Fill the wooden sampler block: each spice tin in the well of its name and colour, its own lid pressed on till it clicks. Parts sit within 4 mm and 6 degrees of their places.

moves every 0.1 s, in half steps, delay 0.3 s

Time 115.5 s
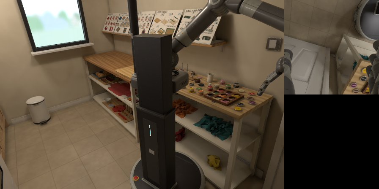C525 R651600441500600500425500566152t500408676i530590678m500590678r470590678e599504521

hold
B500500498
B500500493
B500500486
B500500478
B500500472
R498500499 B500500466
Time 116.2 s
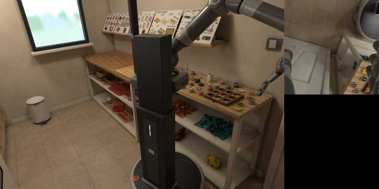C525 R650600439500600500425500567152t500408676i530590678m500590678r470590678e599504521

B500500459
B500500453
B500500448
R499500498 B500500443
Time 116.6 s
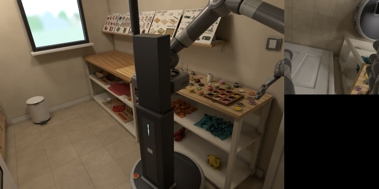C525 R639600426500600500433500574152t500408676i530590678m500590678r470590678e598504512

B500500437
B500500433
B500500430
B500500426
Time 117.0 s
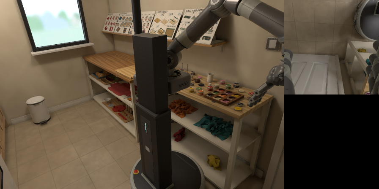C525 R619600407500600500447500585152t500408676i530590678m500590678r470590678e594504499

B500500423
B500500421
R498498501 B500500419
B500500418
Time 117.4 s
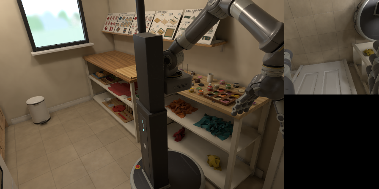C525 R589600389500600500468500595152t500408676i530590678m500590678r470590678e586504484

B500500418
B500500418
B500500419
B500500420
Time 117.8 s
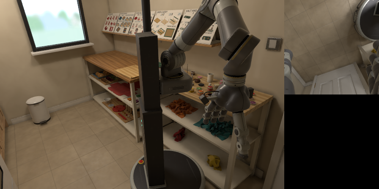C525 R552600377500600500493500600152t500408676i530590678m500590678r470590678e573504470

B500500421
B500500423
B500500427
B500500431
